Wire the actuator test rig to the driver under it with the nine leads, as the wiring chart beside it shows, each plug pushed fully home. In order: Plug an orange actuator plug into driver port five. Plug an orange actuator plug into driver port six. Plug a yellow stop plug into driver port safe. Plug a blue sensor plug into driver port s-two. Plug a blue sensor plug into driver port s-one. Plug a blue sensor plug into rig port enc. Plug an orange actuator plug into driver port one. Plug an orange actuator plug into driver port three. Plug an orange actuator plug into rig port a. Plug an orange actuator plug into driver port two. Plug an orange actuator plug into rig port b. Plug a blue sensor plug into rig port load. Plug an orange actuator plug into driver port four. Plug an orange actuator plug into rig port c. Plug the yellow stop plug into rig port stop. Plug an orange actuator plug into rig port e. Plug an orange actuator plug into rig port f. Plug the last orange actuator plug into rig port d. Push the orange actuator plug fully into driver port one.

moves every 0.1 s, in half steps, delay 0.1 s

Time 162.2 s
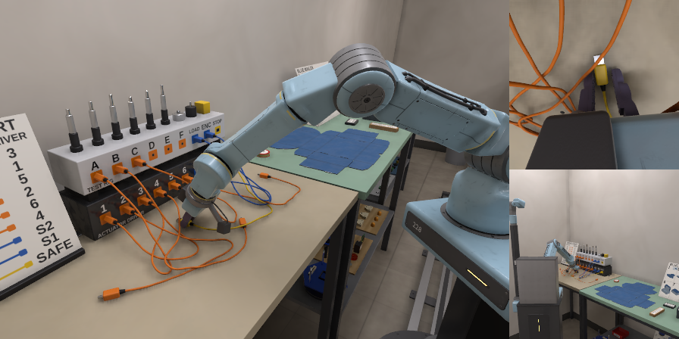C525 R459616421454586520540499592024e546524392

hold
hold
R502500499
R516496491
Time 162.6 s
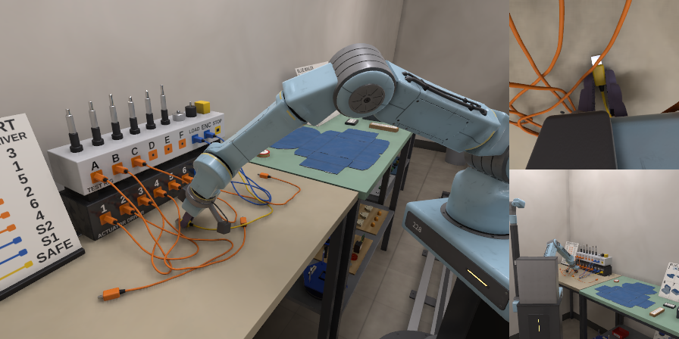C525 R459616421454586520540499592015e546524392

R532490485
R539468482
R539448484
R532444487
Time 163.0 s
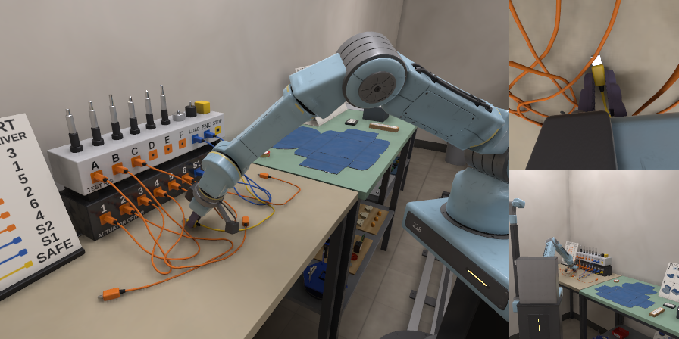C525 R463614419454586520540500592015e549518390

R523456489
R512476494
hold
hold
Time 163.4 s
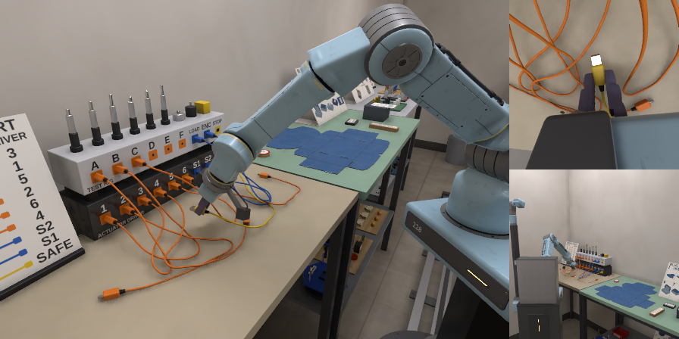C525 R470603416454586520540500592015e555509388

hold
hold
hold
hold
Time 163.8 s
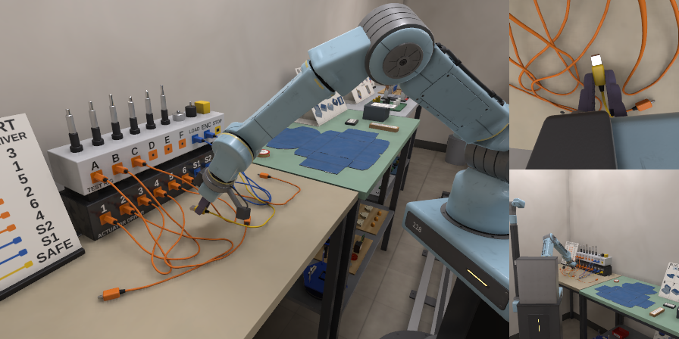C525 R470603416454586520540500592015e555510388

hold
hold
R513476497
R526450502
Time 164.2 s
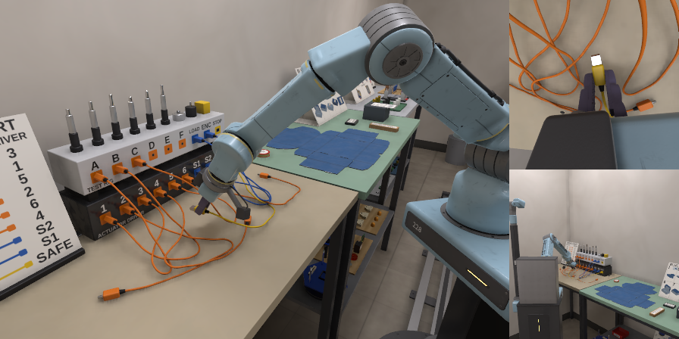C525 R470603416454586520540500592015e555510388

R531442534500502500500
R528450572500506500500
R523460596500506498500
R522462602500506498500
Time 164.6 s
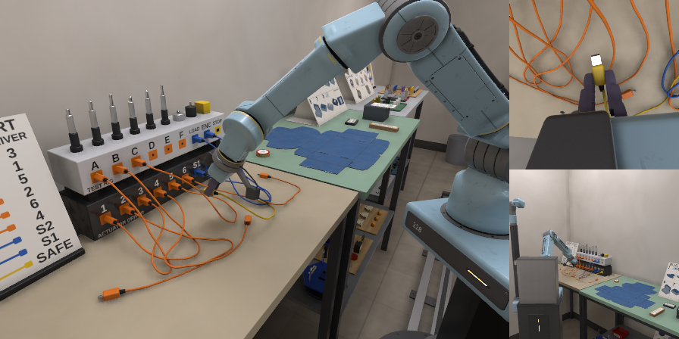C525 R475594421454586521541500591015e561500392

R520466601500508500500
R521466603500508500500
R521466603500506500500
R521466603500506500500
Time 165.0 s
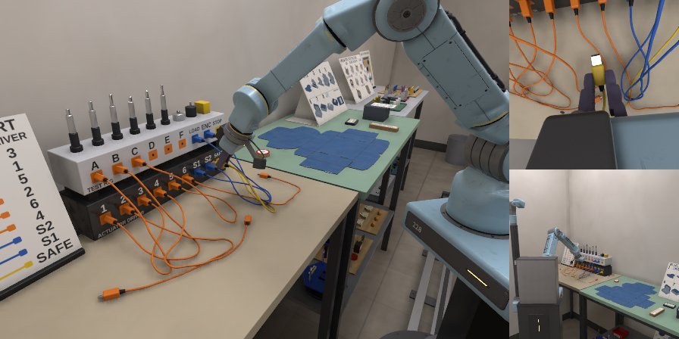C525 R480585446456587524546499589015e563494406

R520464601500506500500
R521464603500508498500
R520466601499508498500
R516472600500506500500e503500550
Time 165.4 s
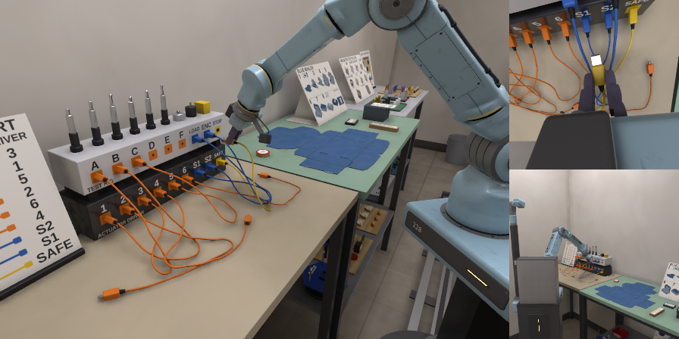C525 R485577469458587526551499586015e566490420

R500500588500504500500
R483530574500504500500
R467536552
R464520533
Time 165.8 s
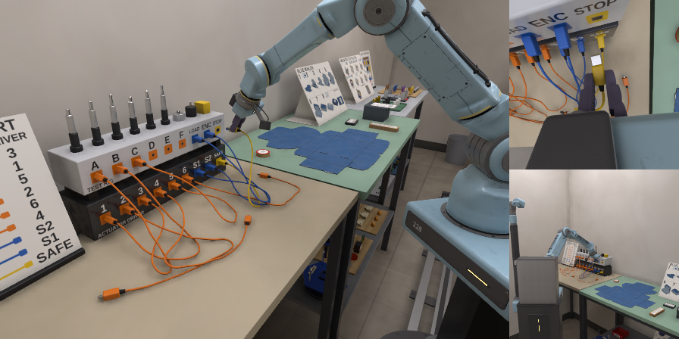C525 R485577488460587527554499584015e563494431

R476508515
hold
hold
hold
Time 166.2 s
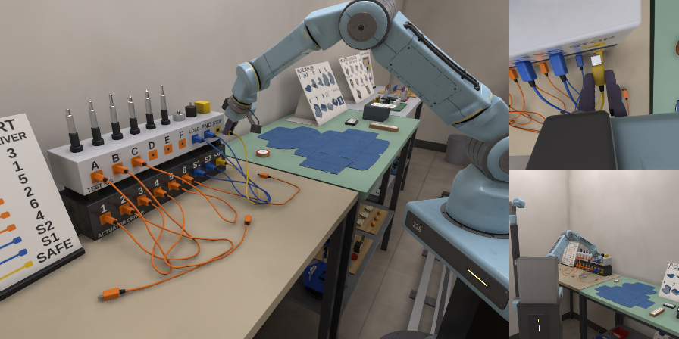C525 R480580493459587527554499584015e559500434

R493500504
R486498507500502498500
R486498509
R488500507
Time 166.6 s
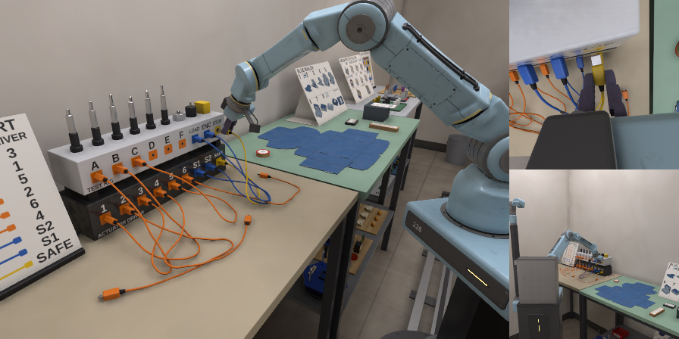C525 R479579494460587528555499583015e558501434

R487502511
R481500512
R481500512
R483500510
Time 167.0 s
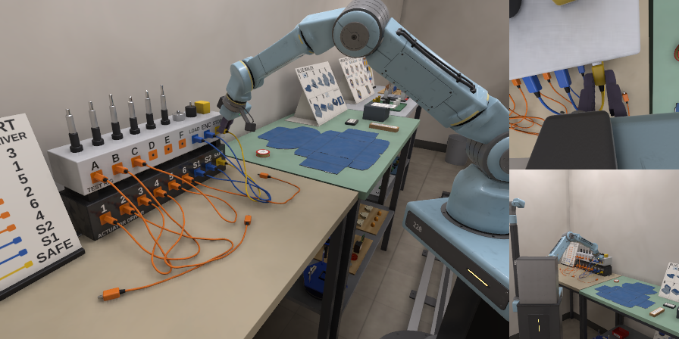C525 R476579495461588528555499583015e556504436

R486500509501498502500
hold
R494500501
R499502498
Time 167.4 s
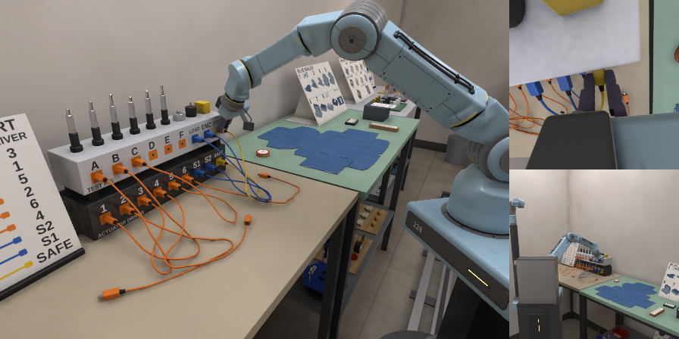C525 R475579496461588527556499583015e555505436

hold
R500500498
hold
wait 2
R500500498500500500510
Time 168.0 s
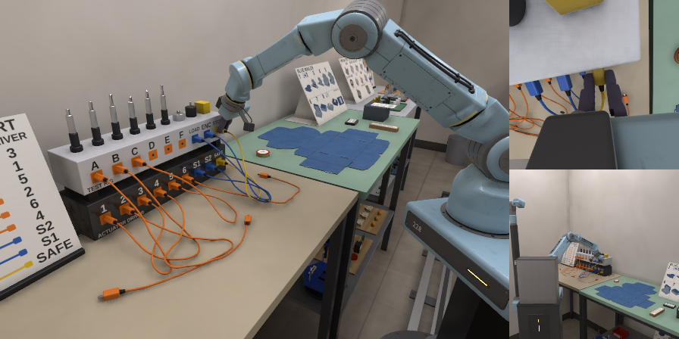C525 R475579496460587528555499583015e556504436

R500500498500500500509
hold
R500500500
R500498500
R506486493
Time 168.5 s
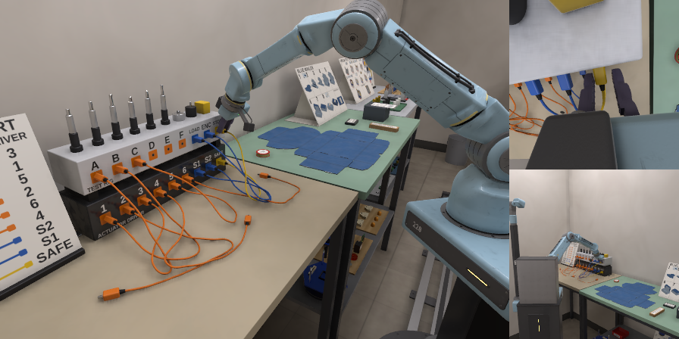C525 R475579496460587528555499583024e556504436

R515474487500498500500
R539484482500496500500
R559506483500494500500
R575536485500492500500
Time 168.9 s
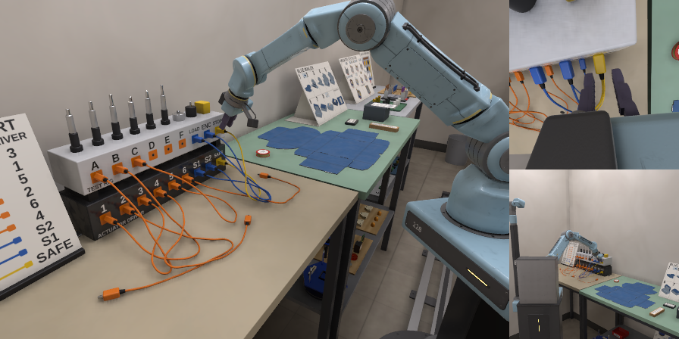C525 R479576493460587527554499584024e559499434

R581556488500492502500
R585566489500492502500
R584564491500490500500
R583566488500490500500
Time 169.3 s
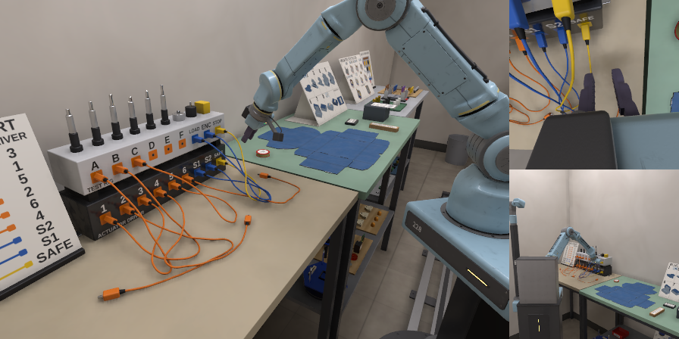C525 R497587490457587525549499587024e569491440

R578564489500490502500
R568552491500492502500
R549536493500494500500
R524520493
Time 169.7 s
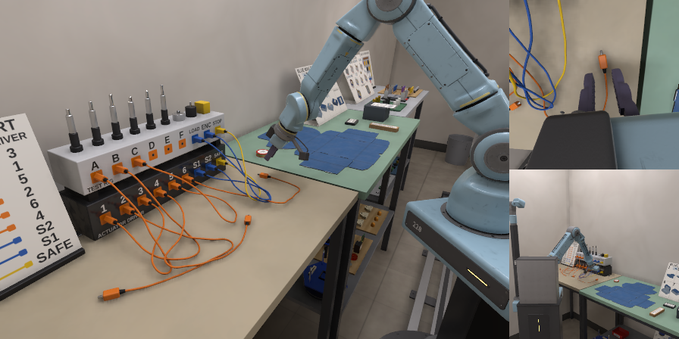C525 R514600488455586522542499591024e579490457

hold
hold
hold
R491516504
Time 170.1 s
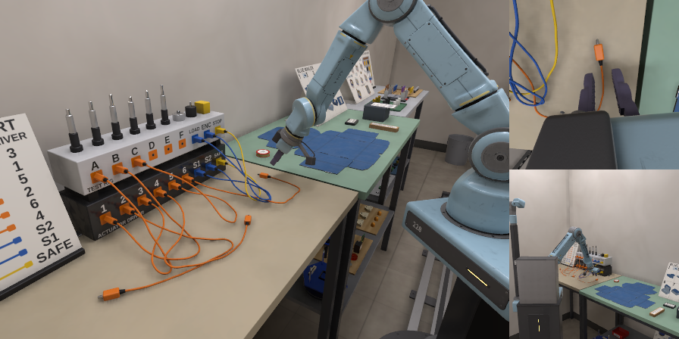C525 R517603487454586521541499591024e581490460

R482534508500498500500
R475546511
R475546511
R478542507
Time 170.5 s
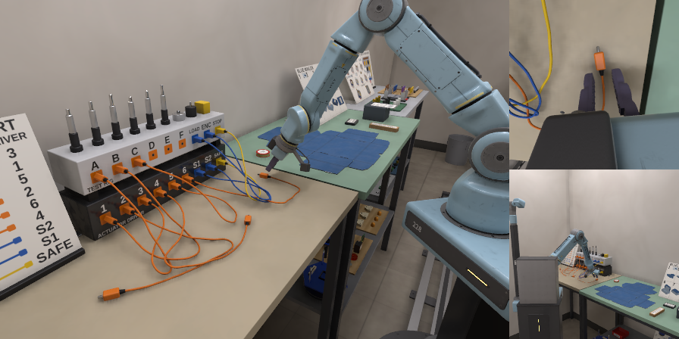C525 R513610489454587521540499592024e577495463

R484532507
R491518504
R495508503
hold
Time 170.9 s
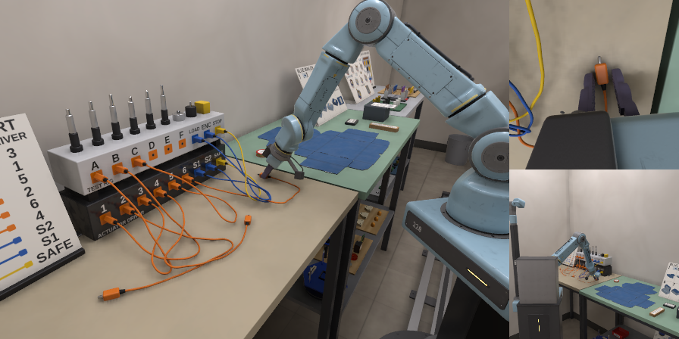C525 R509616490454587521540499592024e572502466

hold
R500500500500498500476
hold
hold
